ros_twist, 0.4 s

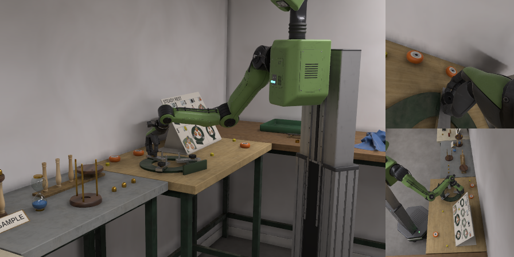R 463 -512 39, -1 -2 -100, 17 -98 2, 26, tips 13 25 124, 25 65 126, 6 66 125, -10 41 57. Base. Camera 1033 1471 537, -35 -92 -18, -93 36 1

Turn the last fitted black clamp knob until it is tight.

twist: {linear: {x: -0.001, y: 0.000, z: 0.000}, angular: {x: 0.11, y: -0.03, z: -0.45}}
gripper: {position: 0.011}
thumb: {thumb_x: 0.008, thumb_y: 0.021, thumb_z: -0.013}
index: {index_x: -0.002, index_y: -0.009, index_z: -0.005}
middle: {middle_x: -0.001, middle_y: -0.010, middle_z: -0.007}
ring: {ring_x: 0.000, ring_y: 0.004, ring_z: -0.002}
cmd_vel: {linear: {x: 0.000, y: 0.000}, angular: {z: 0.000}}
